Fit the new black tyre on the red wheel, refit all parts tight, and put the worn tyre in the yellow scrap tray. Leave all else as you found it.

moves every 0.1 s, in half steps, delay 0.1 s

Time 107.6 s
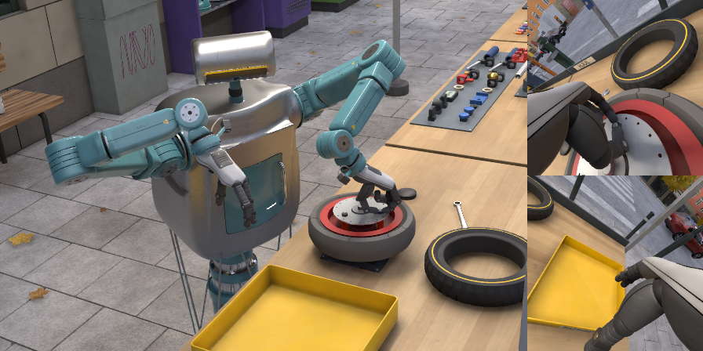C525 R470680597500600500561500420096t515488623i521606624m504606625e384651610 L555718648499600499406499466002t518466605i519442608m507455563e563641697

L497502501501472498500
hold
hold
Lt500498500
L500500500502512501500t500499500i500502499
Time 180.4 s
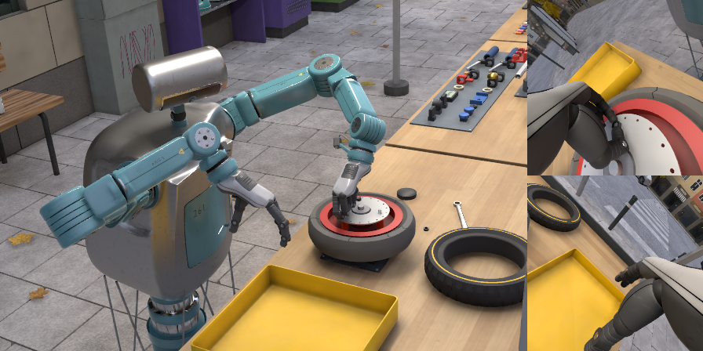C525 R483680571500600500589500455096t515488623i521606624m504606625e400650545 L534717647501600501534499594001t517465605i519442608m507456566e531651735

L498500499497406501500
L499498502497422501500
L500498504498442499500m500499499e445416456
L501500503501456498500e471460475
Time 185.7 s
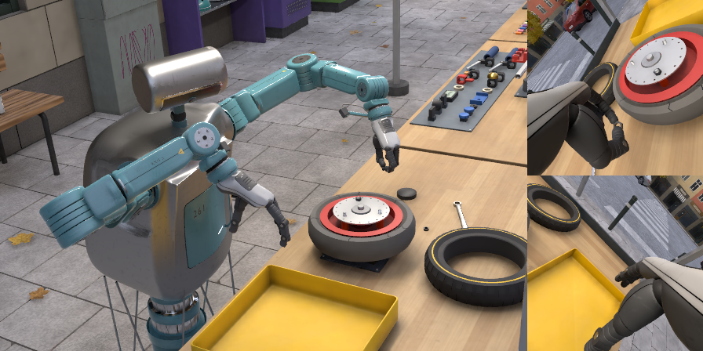C525 R483681571500600500589500455096t515488623i521606624m504606625e400651545 L567711692499600499476500597002t518466606i519443608m507455563e518666771

L517582523501538498500
L507608508501518498500
L501610503501506498500m500500499
L500598500t501496498i500503499m500501500e506524494
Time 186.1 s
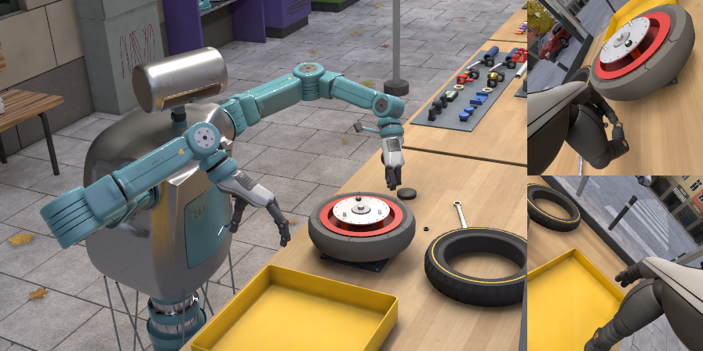C525 R483680571500600500589500455096t515488623i521606624m504606625e400651545 L569731695500600500494500600002t518466606i519443608m507455563e521673769

L500572500m500501501e507514492
L500548500t500497498i500502499m500501502
L500532500m500500503
L500526500m500500503
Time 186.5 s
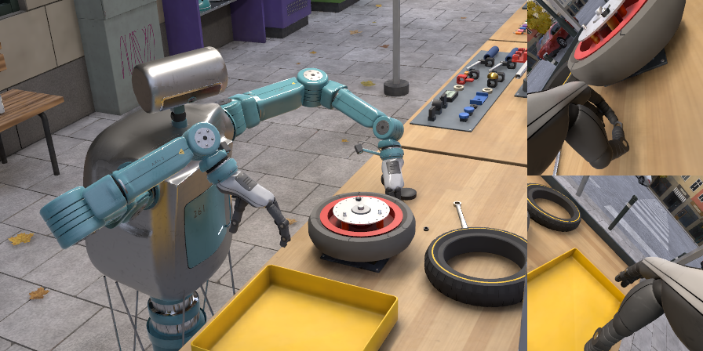C525 R483681571500600500589500455096t515488623i521606624m504606625e400650545 L569743695500600500494500600001t518466606i518443608m507456565e522676767

L500524500
L500522500
L500514500
L500506500
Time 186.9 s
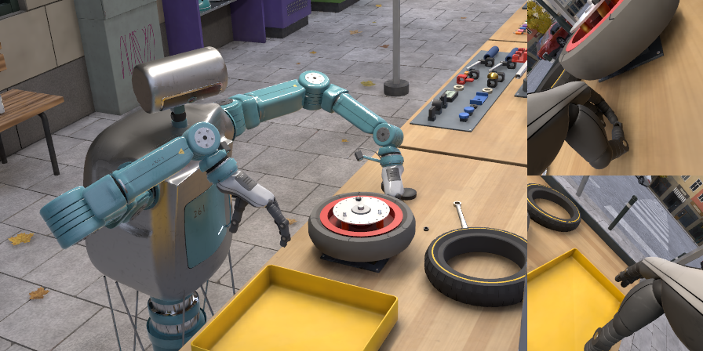C525 R483680571500600500589500455096t515488623i521606624m504606625e400650545 L569747695500600500494500600001t518465605i518442608m507456567e523677767

hold
Lt501497499i501504498
Li501504499
Lt500499500i500502500
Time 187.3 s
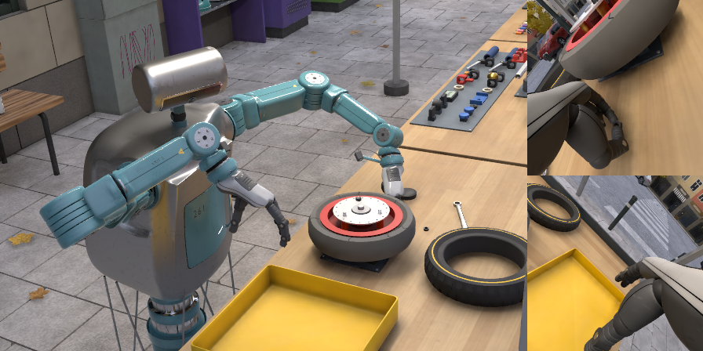C525 R483680571500600500589500455096t515488623i521606624m504606625e400650545 L569747695500600500494500600001t518465605i519442608m507456567e523677767

Lt499500500i499500500
Lt500501500i500499500
Lt500502500i500498499
Lt500504501i500498499
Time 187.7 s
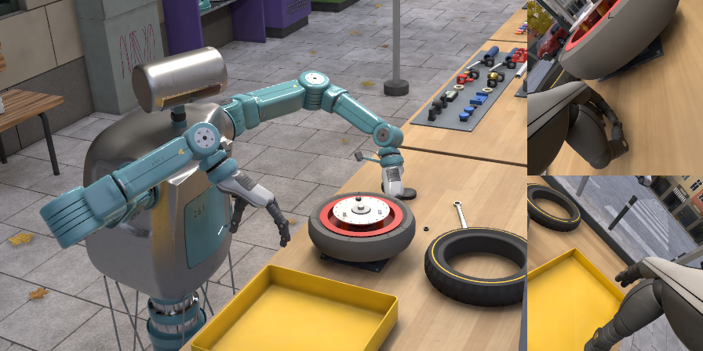C525 R483680571500600500589500455096t515488623i521606624m504606625e400650545 L569748695500600500494500600003t518466605i518441609m507456567e523677767

Lt500505501i499496500
Lt500505501i499493500m500500503
Lt500502501i499493500m500501505
Lm499500505
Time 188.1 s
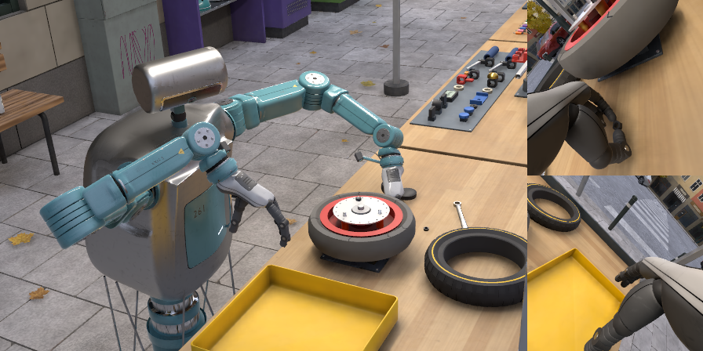C525 R483680571500600500589500455096t515488623i521606624m504606625e400650545 L569748695500600500494500600011t517471606i517435608m507456570e523677767

Lm499500504
hold
hold
L500486500m500500501
L500468500i500501500
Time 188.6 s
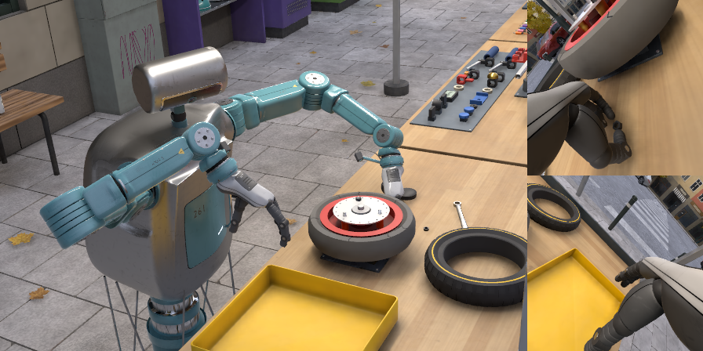C525 R483680571500600500589500455096t515488623i521606624m504606625e400650545 L569748695500600500494500600012t518471607i517432608m506456573e522677767

L500446500i500502500
L500424500
L500400500i500502500e490466510
L498382499e493460505
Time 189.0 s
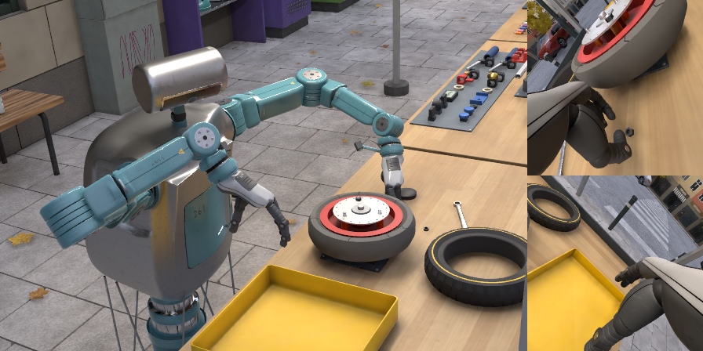C525 R483680571500600500589500455096t515488623i521606624m504606625e400650545 L569734695500600500494500600011t518471607i517434608m506457574e521672769

L496380495500508500500e496462498
L491392491500520500500
L484420480502542501500
L474452468502562501500
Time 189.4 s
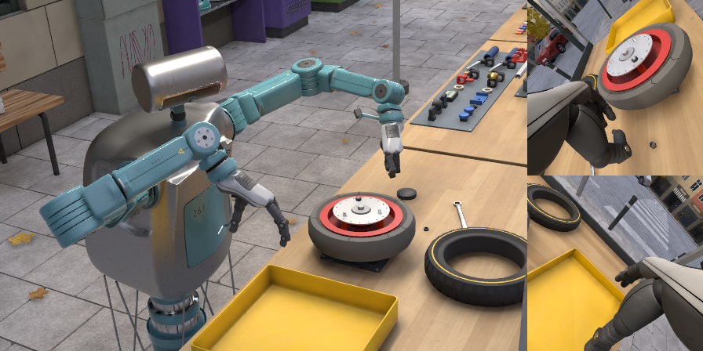C525 R483680571500600500589500455096t515488623i521606624m504606625e400650545 L568710694501600500504500600010t518471607i517435608m506457574e522665766

L469480460499574502500
L468494459499578502500e536488431
L467500461500578500500
L468500459501578498500
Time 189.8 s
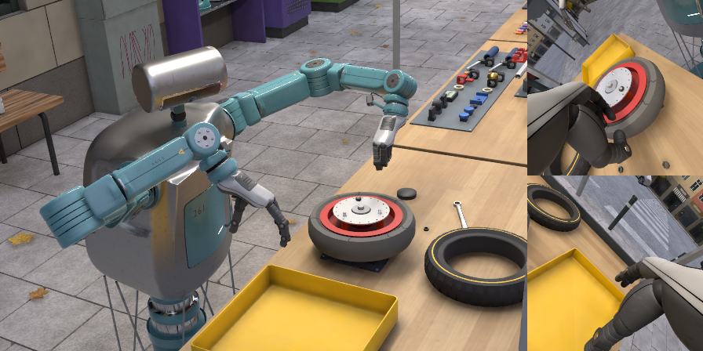C525 R483681571500600500589500455096t515488623i521606624m504606625e400650545 L561706686500600500555500583010t518471607i517435608m506457574e529663752

L468502459500578500500
L467502461502580501500e521494416
L467500461500580500500e517492416
L468498459500578500500e512496415
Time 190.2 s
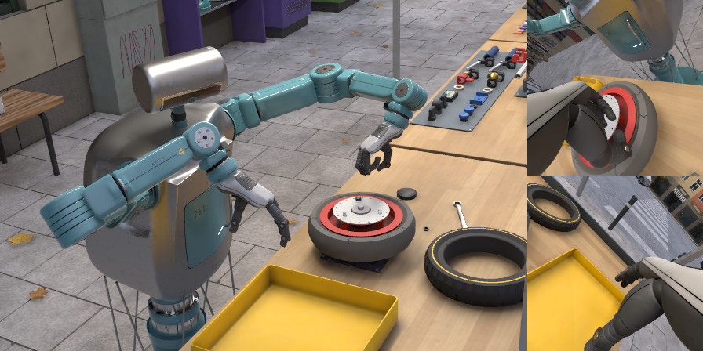C525 R483680571500600500589500455096t515488623i521606624m504606625e400650545 L554706678500600500592500538010t518471607i517435608m506457574e534662734

L467502461500578500500e508500420
L467500461501578498500e501494423
L468500462501574498500e495484426
L473502467500564500500e490472435
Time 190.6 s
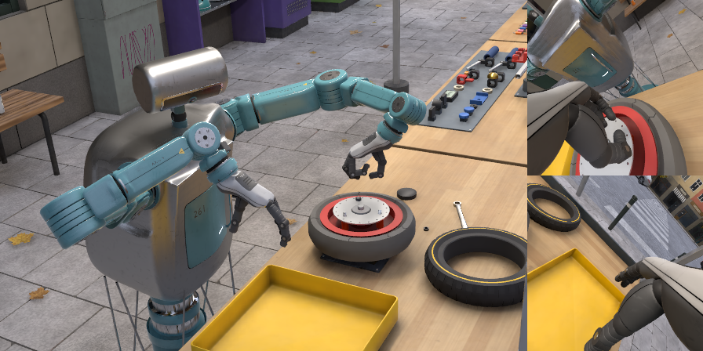C525 R483680571500600500589500455096t515488623i521606624m504606625e400650545 L547706669500600500598500481010t518471607i517435608m506457574e534661718

L482504479500544500500e492478457
L490508490500524500500e496492477
hold
L498504499500502500500
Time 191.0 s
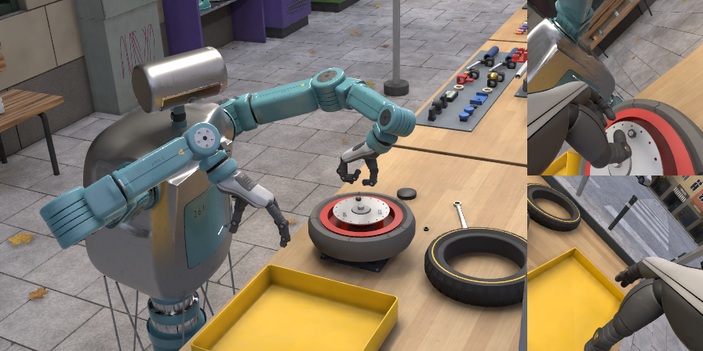C525 R483680571500600500589500455096t515488623i521606624m504606625e400650545 L543707665500600500589500454010t518471607i517435608m506457574e533658712

hold
L501500498
hold
hold
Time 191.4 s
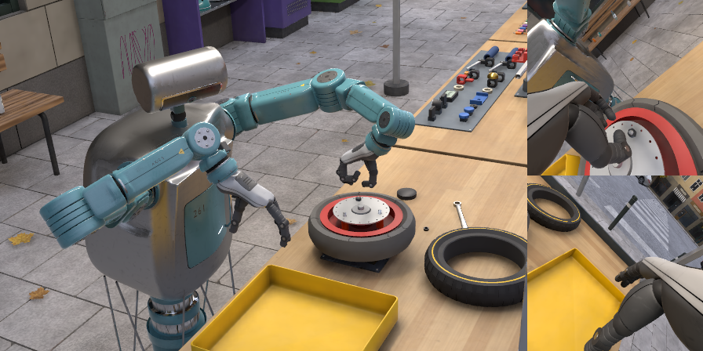C525 R483680571500600500589500455096t515488623i521606624m504606625e400650545 L543707665500600500589500454010t518471607i517435608m506457574e533658712

L499508502500506500500
L499516502500514500500t500498499i500503499m500500499
L499528502500524500500t500499500i500501500m500500501
L497534501500530500500t500499499i500502499m501500500e498502492
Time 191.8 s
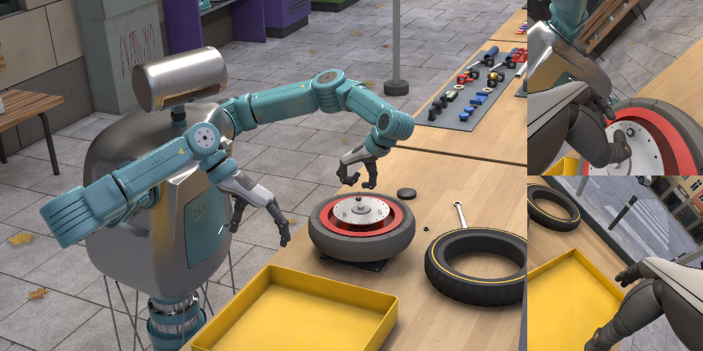C525 R483680571500600500589500455096t515488623i521606624m504606625e400650545 L543710665500600500585500448009t518470606i518436608m506457573e533660711

L497534501500522500500t500501500i500501500m500500501e497496494
L499528502500510500500i500501500e499498493
L501524503500504500500i500499500
L500520500
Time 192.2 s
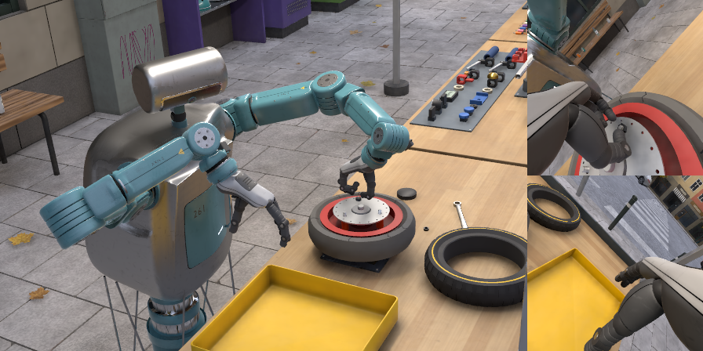C525 R483680571500600500589500455096t515488623i521606624m504606625e400650545 L543716666500600500578500437009t518470606i518436608m506457574e533660710

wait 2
L500500500
hold
Lt500498500i500502500
Lt500495500i500504500
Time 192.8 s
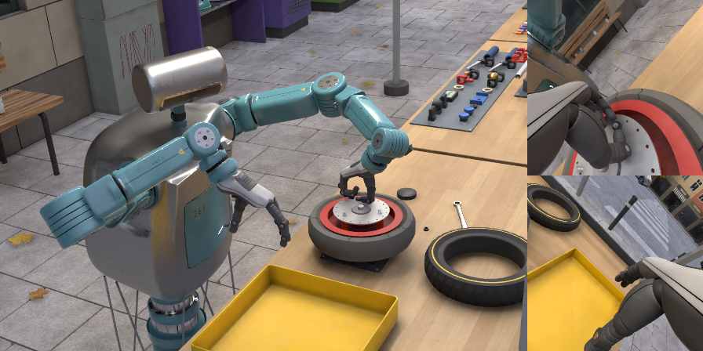C525 R483680571500600500589500455096t515488623i521606624m504606625e400650545 L543718665500600500577500437009t518470606i518436607m506457574e533661710

hold
Li500504500
Lt500503500i500504500
Lt500503500i500504501
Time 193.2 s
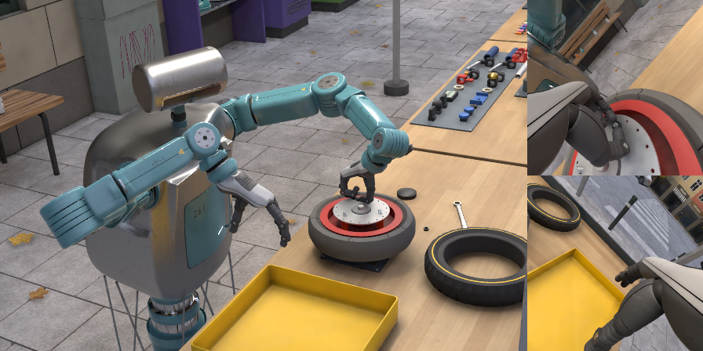C525 R483680571500600500589500455096t515488623i521606624m504606625e400650545 L543718665500600500577500437004t517468606i518440607m506457574e533661710

Li500505500
Li500505500
Lt500499500i500501500
Lt500497499i500502499m500500499
Lt501495498i501503497m500500497
hold
